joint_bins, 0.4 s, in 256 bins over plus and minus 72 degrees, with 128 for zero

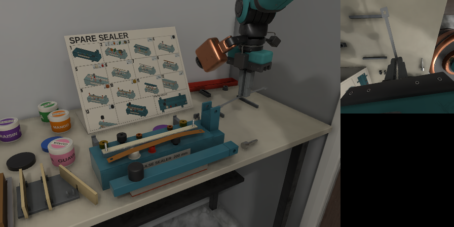R joints 8 4 113 0 63 -122, 655 -79 97, 0 0 -100, -91 -42 0, 7. Camera 33 313 379, 86 -24 -45, -27 -96 0

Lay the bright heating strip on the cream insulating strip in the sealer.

113 123 130 128 131 152 1
